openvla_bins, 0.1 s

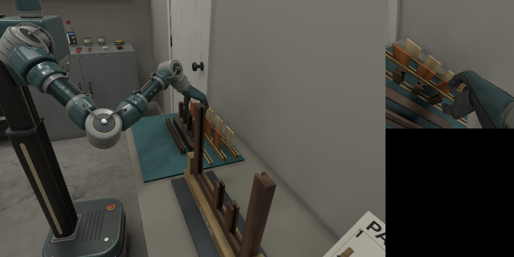R 9 -64 965, -2 87 50, 94 -15 29, 33, tips 15 22 124, 24 71 125, 6 71 126, -10 40 66, -21 39 60. Base. Camera 571, 1 -86 -51

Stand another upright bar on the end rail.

128 132 131 128 128 128 89 128 128 128 128 128 128 128 128 128 128 128 128 128 128 128 128 128 128
